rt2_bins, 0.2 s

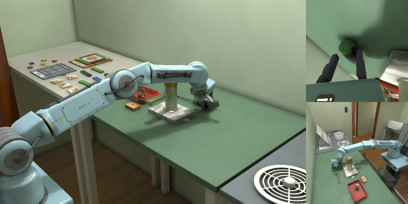R 861 -26 25, 43 18 -88, -90 0 -44, 47. Base. Camera -191 -950 680, 58 70 -42, 75 -66 -4

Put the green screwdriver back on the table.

0 132 129 122 128 128 128 89 128 128 128
